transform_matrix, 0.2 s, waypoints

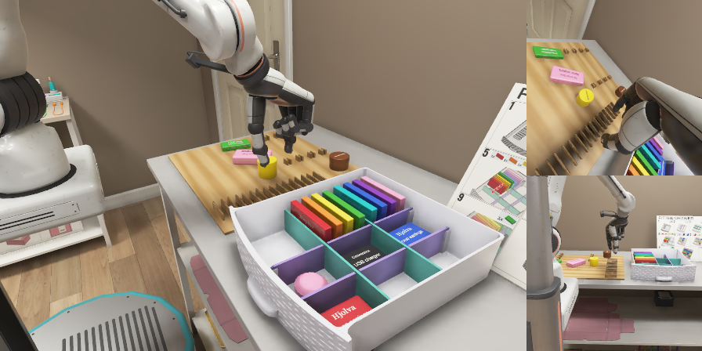R 547 -242 122, 0 -2 -100, 94 35 0, 38, tips 21 25 177, 21 107 178, 9 62 106, -14 57 93, -30 55 84. Base. Camera 214 -832 406, 40 80 -45, 88 -47 -5
matrix: -0.346 0.938 0.005 0.547 0.938 0.346 -0.020 -0.242 -0.020 -0.002 -1.000 0.122; gripper: 0.038; thumb: 0.021 0.025 0.177; index: 0.021 0.107 0.178; middle: 0.009 0.062 0.106; ring: -0.014 0.057 0.093; little: -0.030 0.055 0.084
base: 0.000 0.000 0.000

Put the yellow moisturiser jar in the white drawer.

matrix: -0.394 0.919 0.013 0.562 0.919 0.394 -0.021 -0.193 -0.025 0.004 -1.000 0.122; little: -0.030 0.056 0.084
